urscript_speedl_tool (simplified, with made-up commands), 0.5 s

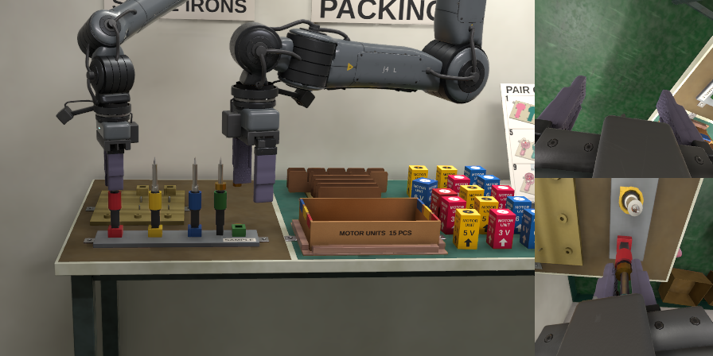R -284 408 1401, -1 100 0, 36 1 -93, 21. L -14 322 1113, 0 100 0, -33 0 94, 94. Base. Camera 528, 1 27 96, 100 -3 0

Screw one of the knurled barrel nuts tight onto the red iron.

right: speedl(in_tool([0.000, 0.000, 0.000, 0.00, 0.00, 0.41]), a=5)
right: rq_move(217)
left: speedl(in_tool([0.000, 0.000, 0.000, 0.00, 0.00, 0.00]), a=5)
left: rq_move(0)
set_base([0.000, 0.000, 0.000])
